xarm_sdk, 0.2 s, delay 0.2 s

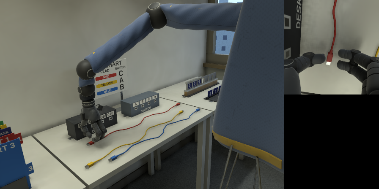R 766 228 28, 0 1 -100, -99 -15 0, 27, tips 0 -26 159, 15 24 160, -15 24 160. Base. Camera -127 712 565, 69 -65 -31, -69 -72 -5
arm.set_servo_cartesian([766.1, 228.4, 27.9, 180.0, 0.3, -81.4])
arm.set_gripper_position(151)
arm.move_thumb(0.0, -25.7, 158.6)
arm.move_index(15.2, 23.8, 160.1)
arm.move_middle(-15.2, 23.8, 160.1)
base.move(0.0, 0.0, 0.0)

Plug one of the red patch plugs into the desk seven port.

arm.set_servo_cartesian([768.6, 227.5, 19.9, 180.1, -0.1, -81.3])
arm.set_gripper_position(150)
arm.move_thumb(0.0, -25.5, 158.6)
arm.move_index(15.2, 24.4, 160.2)
arm.move_middle(-15.2, 24.4, 160.2)
